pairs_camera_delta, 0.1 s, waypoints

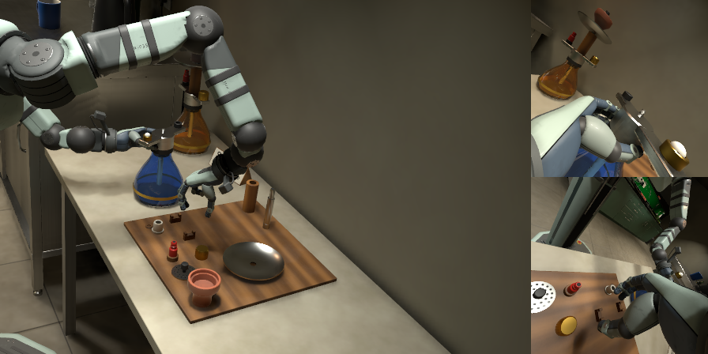R -157 72 1345, -14 86 48, -91 -30 28, 46, tips 13 10 105, 20 69 105, 6 68 105, -8 34 55. L -271 -88 1534, 91 31 -29, -40 38 -84, 51, tips 13 -7 105, 18 -70 105, 4 -70 105, -10 -68 102. Base. Camera 834, 15 -87 -46

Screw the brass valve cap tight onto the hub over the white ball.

R: position x=+14 y=+61 z=+2 rotation rx=-1.0 ry=-0.3 rz=+0.3 grip=+1 thumb thumb_x=+0 thumb_y=-1 thumb_z=+0 index index_x=+0 index_y=+0 index_z=+0 middle middle_x=+0 middle_y=+0 middle_z=+0 ring ring_x=+0 ring_y=+0 ring_z=+0 | L: position x=-1 y=+6 z=+3 rotation rx=+0.0 ry=-0.1 rz=+0.4 grip=-15 thumb thumb_x=+2 thumb_y=-36 thumb_z=-9 index index_x=-1 index_y=+21 index_z=-4 middle middle_x=+0 middle_y=+13 middle_z=-3 ring ring_x=+0 ring_y=+5 ring_z=-1 | base forward=+0 left=+0 turn_left=+0.0
